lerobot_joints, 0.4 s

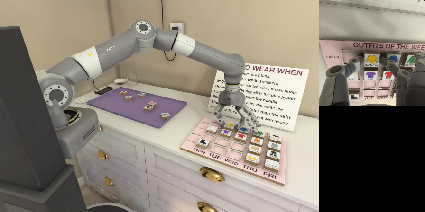R joints 30 67 -52 67 29 76 4, 440 -594 40, -2 -6 -100, -27 -96 7, 41, tips 0 -33 176, 30 116 164, 0 31 178, -30 117 163. Torso joints 733. Base. Camera -382 -500 533, 85 26 -45, 27 -96 -4
{"j1.pos": 30.2, "j2.pos": 67.5, "j3.pos": -51.6, "j4.pos": 67.4, "j5.pos": 28.6, "j6.pos": 75.6, "j7.pos": 3.6, "grip.pos": 27, "thumb_x.pos": 0.0, "thumb_y.pos": -33.5, "thumb_z.pos": 175.6, "index_x.pos": 30.3, "index_y.pos": 116.1, "index_z.pos": 163.7, "middle_x.pos": 0.0, "middle_y.pos": 31.1, "middle_z.pos": 178.3, "ring_x.pos": -30.3, "ring_y.pos": 116.5, "ring_z.pos": 163.4, "t1.pos": 732.6, "forward.pos": 0.0, "left.pos": 0.0, "turn_left.pos": 0.0}

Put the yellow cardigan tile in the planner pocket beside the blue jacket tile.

{"j1.pos": 30.0, "j2.pos": 66.8, "j3.pos": -51.8, "j4.pos": 67.7, "j5.pos": 28.2, "j6.pos": 75.9, "j7.pos": 3.6, "grip.pos": 33, "thumb_x.pos": 0.0, "thumb_y.pos": -38.7, "thumb_z.pos": 175.6, "index_x.pos": 30.3, "index_y.pos": 116.2, "index_z.pos": 163.7, "middle_x.pos": 0.0, "middle_y.pos": 35.3, "middle_z.pos": 178.3, "ring_x.pos": -30.3, "ring_y.pos": 116.2, "ring_z.pos": 163.7, "t1.pos": 732.6, "forward.pos": 0.0, "left.pos": 0.0, "turn_left.pos": 0.0}
